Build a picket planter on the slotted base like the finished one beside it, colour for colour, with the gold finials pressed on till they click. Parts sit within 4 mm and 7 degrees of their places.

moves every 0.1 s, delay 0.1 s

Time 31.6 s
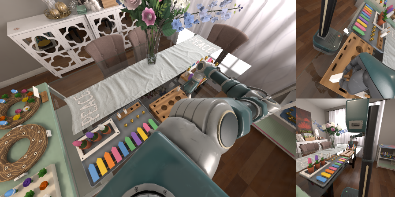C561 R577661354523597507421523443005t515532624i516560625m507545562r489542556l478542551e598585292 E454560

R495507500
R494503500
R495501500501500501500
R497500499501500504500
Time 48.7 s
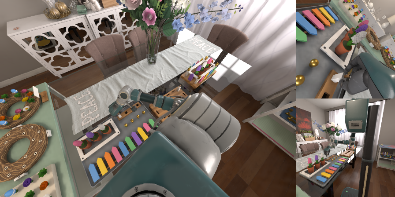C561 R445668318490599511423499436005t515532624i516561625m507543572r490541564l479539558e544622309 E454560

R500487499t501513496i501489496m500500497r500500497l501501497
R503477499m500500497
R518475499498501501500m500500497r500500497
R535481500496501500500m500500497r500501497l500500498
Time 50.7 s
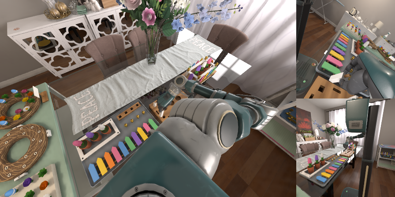C561 R525655320487598483419480445005t515533624i516561625m507545563r490543556l478542550e599588286 E454560

R509504500
hold
R500500499500500499500
R499500499
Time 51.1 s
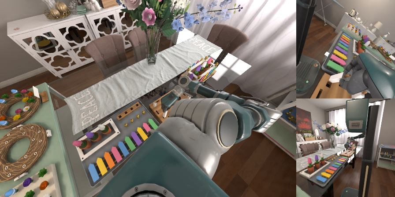C561 R529656320487598482419479445005t515533624i516561625m507545563r490543556l478542550e599588285 E454560

R499501499
R499508499
R500515500
R500516501
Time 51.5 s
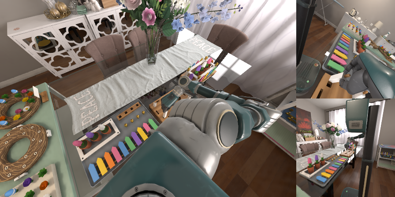C561 R529658320487598482419479445005t515533624i516561625m507545563r490543556l478542550e599588285 E454560

R499512501
R500507503
R500503504
R500501504501500499500
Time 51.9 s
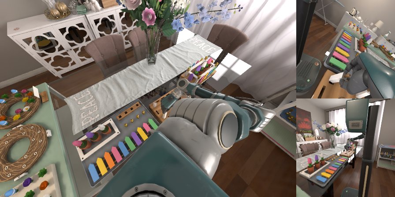C561 R529663321487598482419479445005t515533624i516561625m507545563r490543556l478542550e597591286 E454560

R500501502503500499500
R499501496509500498500e505494491
R498501489514500498500e508493480
R497502485517500497500e506500468
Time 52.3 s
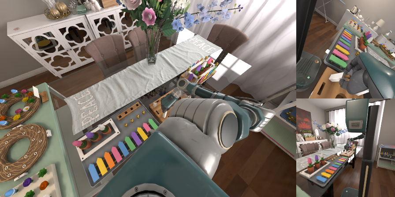C561 R529664321489599490419486444005t515533624i516561625m507545563r490543556l478542550e599589282 E454560

R497504486516500497500e502508462
R498505490512500498500
R498506494506500499500
R498507497502500500500
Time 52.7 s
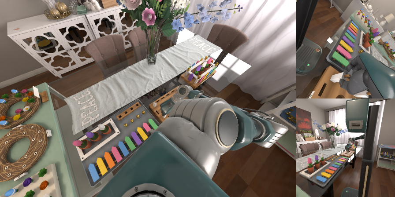C560 R529665317492599510418499442005t515533624i516561625m507545563r490543556l478542550e599591272 E454560

R499506499
R499504499
hold
hold
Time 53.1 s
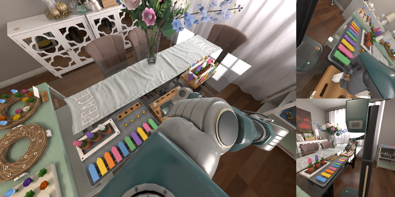C561 R528668317492599510418500442005t515533624i516561625m507545563r490543556l478542550e599592271 E454560

hold
Rt501506499i501494499
R499500500499500499500t500499500i500499500
Ri500501500
R499501500499500498500t500498500i500501500
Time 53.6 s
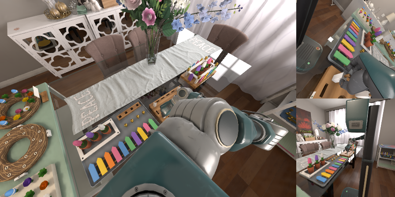C561 R529667317493599510418500442007t514531624i515562625m507545563r490543556l478542550e599592272 E454560

R499500500498500499500t500498500i500502500
R499498500498500499500t500498500i500503500
R499490500t501492500i500509500m500500503r500500503l500499503
R497482500t501486500i500514500m500499504r500499504e499502495
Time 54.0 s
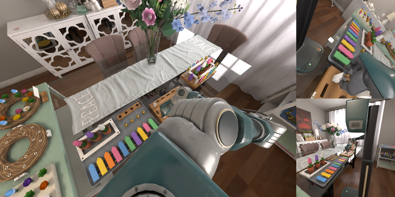C561 R529667317494600508418500442010t514529624i515564625m507545563r490543556l478542550e599592273 E454560

R488478506499501499500t501482500i500518500m499500507r500498507l501498506e494511500
R476480511497503498500t500482500i500517500m499500506l501499503e490514517
R461486512494505497500m499500506r499500504l500500502
R448492508492506497500m500499505r500500502l501499503
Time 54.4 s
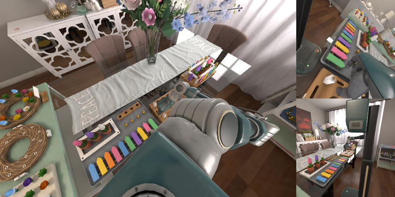C560 R520658320497600503416499446042t515508624i515586625m506544571r490541563l478540556e596596279 E454560

R441496503492506497500r500500502e477515548
R440497498492506496500m500500502l501499503
R442498495492506496500r500499501
R441499494492507497500r500499501
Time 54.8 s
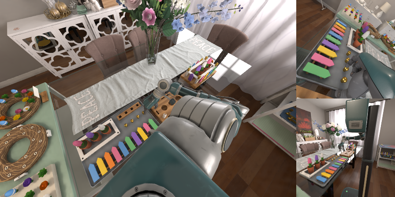C561 R496657320502600491412498453045t515505624i515588625m506543574r490541565l479539559e584603297 E454560

R441500492492507498500
R441500491492507498500
R442500490492507497500e449529510
R443501489492506497500e447527506
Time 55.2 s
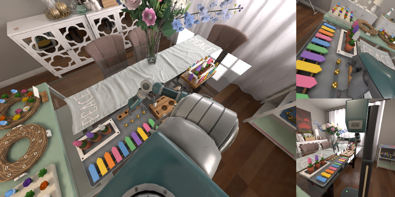C561 R472657316505598479407497462045t515505624i515588625m506544575r490540566l479539559e565616305 E454560

R443501487492506497500e447523504
R444502486493507497500e448519503
R445502485493507497500e449516500
R446503485493506497500
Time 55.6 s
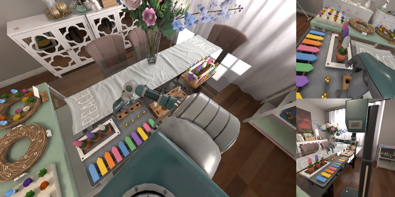C561 R449658311508594467404498471045t515505624i515588625m506544575r490540566l479539559e543624306 E454560

R450503484493506498500
R456504483494506498500
R463504482495505498500
R470504483496504498500
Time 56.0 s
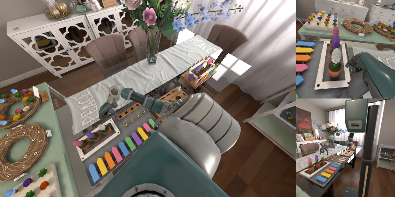C561 R430659304509590458402499479045t515506624i515588625m506544575r490540566l479539559e526627304 E454560

R480505483496503499500
R488506484497503499500
R495504489
hold
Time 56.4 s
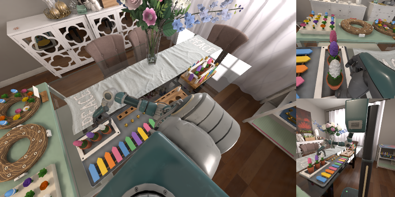C561 R424661298509588453402500482045t515506624i515588625m506544575r490540566l479539559e521628301 E454560

hold
R501507495500500501500
R502514491
R503517488
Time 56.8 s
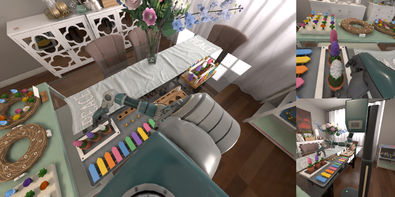C561 R425664296508588453402500482045t515506624i515588625m506544575r490540566l479539559e521629300 E454560

R502515490
R502514491501501501500
R502511493
R501506495
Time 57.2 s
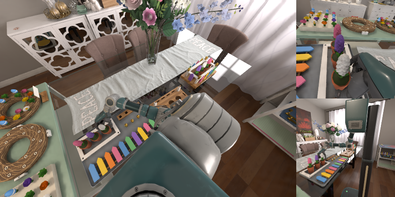C561 R425670293507588454401499483045t515506624i515588625m506544575r490540566l479539559e523630297 E454560

hold
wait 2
Rt500503500i500497500
Rt500506500i500495500
Ri500495500
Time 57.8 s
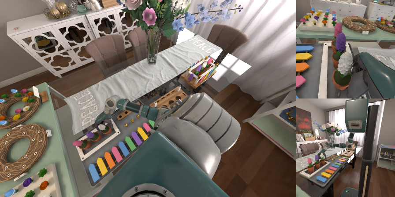C561 R425671293507588454401499483042t515508624i515585625m506544575r490540566l479539559e523630296 E454560

Rt500505500i500495500
Rt500504500i500495500
Ri500495500
Rt500500501i500499500
Rt500504500i500495500m500500499r500500499l500500499
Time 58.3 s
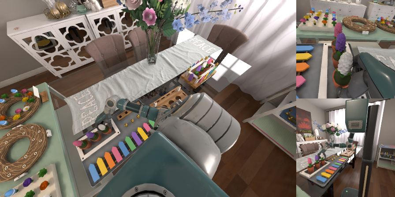C561 R425671293507588454401499483035t515512624i515580625m506544575r490540566l479539559e523630296 E454560

Rt501509499i501491499m500500497r500500497l500500498
Rt501512499i501489499l501500497
R500498500m500500497r500500497
R499488505t501513499i501488499m500500497r500500497l501501497
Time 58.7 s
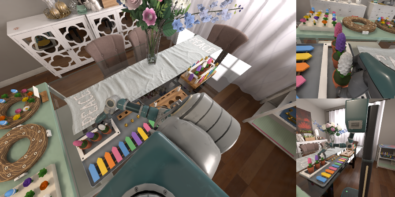C561 R425670293507588454401499483034t515513624i515579625m506544572r490540563l479539557e523630296 E454560

R501478509m500500497r500500497
R515473506m500500497r500500497l500500498
R533474500m500500497r500500497l500500498
R547480501501500500500e542498499
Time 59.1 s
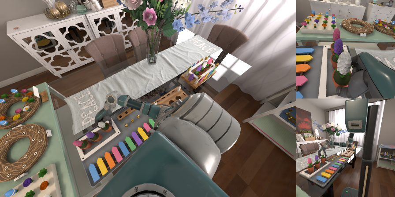C561 R430662295507588454401499483033t515513625i515579626m506544568r490540560l479539554e526629299 E454560

R553486507m501500497r500501498l500501498
R554491512501500500500
R554493515m500500497r499501498
R553495516501501499500
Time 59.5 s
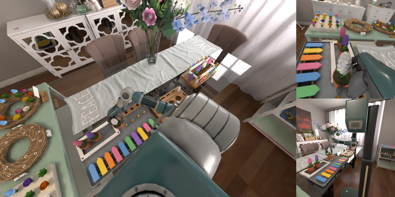C561 R454657300506589456401499484033t515513625i515579626m507544565r490541557l479540552e550625299 E454560

R553495518m500501498r499501499l500501499
R553496518501500500500e545479497
R554497519501500500500
R553498519r500502499
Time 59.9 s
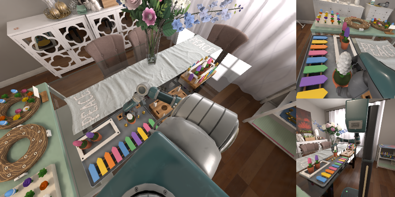C561 R476655308505590457401499485034t515513625i515579626m507545563r490541557l478541551e569616298 E454560

R552498521501500499500
R552498521501500500500
R552499522501501500500e529478489
R552499522501501500500e524481488
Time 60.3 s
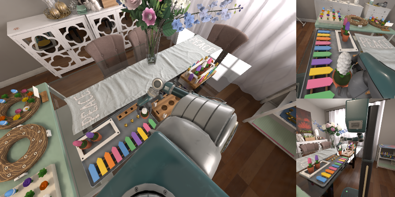C561 R498655318505591458401499486034t515513625i515579626m507545563r490543556l478541551e583606295 E454560

R552500523502500499500e520483490
R551501524e516484493
R550501524501500499500
R549501525
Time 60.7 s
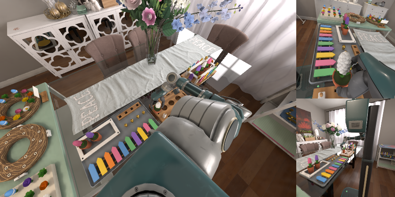C561 R519655328505592460401499486034t515513625i515579626m507545563r490543556l478541551e590599291 E454560

R548502526501500499500
R544503526
R539503524501501500500
R531503523
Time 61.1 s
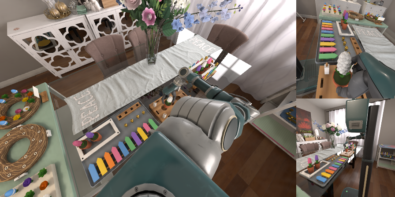C561 R536656337505592461401500487034t515513625i515579626m507545563r490543556l478541551e592596291 E454560

R525503521501500499500
R516504520
R509505516
R503503510501500500500
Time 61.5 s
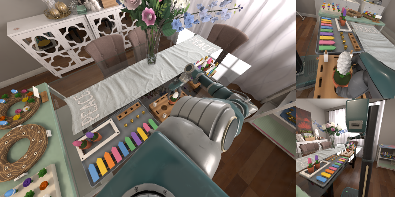C561 R545658347505592462401500487034t515513625i515579626m507545563r490543556l478541551e590595297 E454560

hold
hold
hold
hold
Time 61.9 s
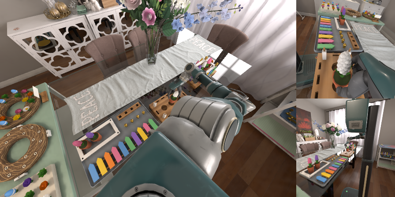C561 R546658348505593462401500487034t515513625i515579626m507545563r490543556l478541551e590595298 E454560

hold
R499499499
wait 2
R499504499499500500500
R499508499497500500500
R500511498
R500511498
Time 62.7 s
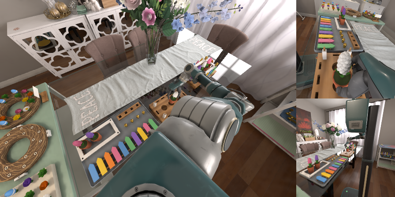C561 R546660348505592461401499487034t515513625i515579626m507545563r490543556l478541551e589596298 E454560

R500510496
R500508496
R500506497499501500500
R499504500496501500500
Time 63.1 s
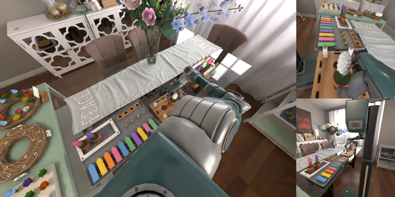C561 R546665347505591460401499487034t515513625i515579626m507545563r490543556l478541551e588598298 E454560

R498506503493500499500
R498508505492499498500
R499509504495500499500
R500507502
